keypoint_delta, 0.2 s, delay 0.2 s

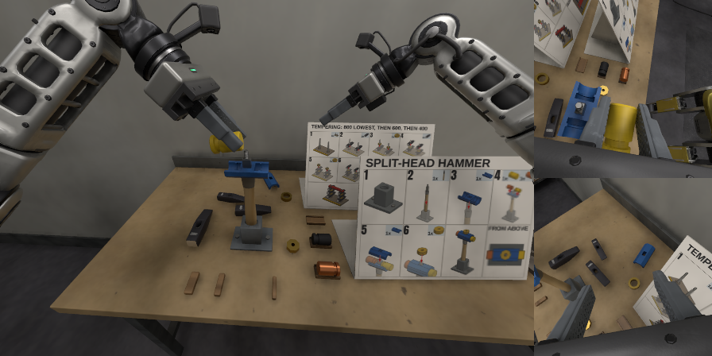R 160 130 463, -62 70 35, 50 0 87, 70. L -52 116 280, 65 76 -7, -4 -6 -100, 31. Base. Head -12 35. Camera 460, 0 57 82, 100 0 0

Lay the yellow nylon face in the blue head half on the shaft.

R553496520496492534518492519 L579521520474524539473518478 B500500500 E501500
